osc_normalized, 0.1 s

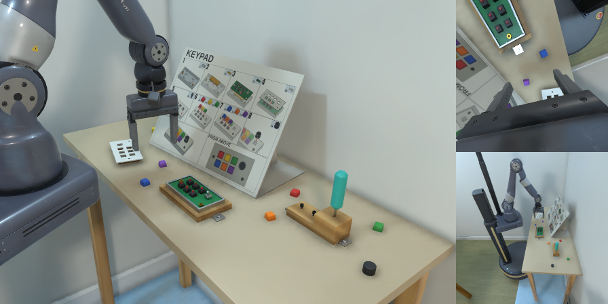R 358 -96 893, 0 0 -100, -83 55 0, 88. Camera -389 -670 1308, 81 40 -43, 45 -89 1

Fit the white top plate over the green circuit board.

[0.059, 0.158, 0.010, -0.006, 0.003, -0.041, -0.59]
